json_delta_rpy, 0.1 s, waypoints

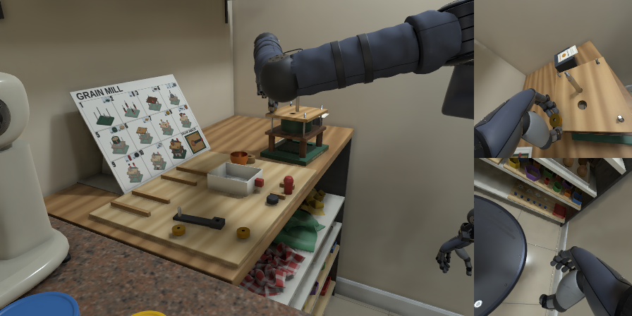R 96 -290 488, -37 0 -93, 93 0 -37, 60, tips 15 9 125, 21 84 126, 4 85 125, -12 85 122, -28 87 109. L 608 148 1070, -1 1 -100, -65 76 2, 25, tips 15 -27 123, 24 -66 125, 6 -68 125, -10 -43 56, -22 -42 51. Camera -156 956 1308, 71 -61 -35, -65 -76 -1

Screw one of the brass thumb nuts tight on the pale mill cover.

{"right": {"position": {"x": 0.3, "y": -0.2, "z": -0.6}, "rotation": {"roll": 0.0, "pitch": 0.0, "yaw": 0.4}, "thumb": {"thumb_x": 0.1, "thumb_y": -0.3, "thumb_z": 0.0}, "index": {"index_x": 0.0, "index_y": -0.7, "index_z": -0.1}, "middle": {"middle_x": 0.0, "middle_y": -0.6, "middle_z": 0.0}, "ring": {"ring_x": 0.0, "ring_y": 0.5, "ring_z": 0.0}, "little": {"little_x": 0.1, "little_y": -0.1, "little_z": 0.0}}, "left": {"position": {"x": -0.9, "y": -0.7, "z": -0.2}, "rotation": {"roll": -0.3, "pitch": -0.2, "yaw": 13.2}, "thumb": {"thumb_x": 0.4, "thumb_y": -1.0, "thumb_z": 0.6}, "index": {"index_x": 0.2, "index_y": -0.3, "index_z": -0.1}, "middle": {"middle_x": 0.0, "middle_y": 0.6, "middle_z": -0.2}, "ring": {"ring_x": -0.1, "ring_y": -0.3, "ring_z": -0.3}, "little": {"little_x": 0.4, "little_y": 0.0, "little_z": 0.0}}}
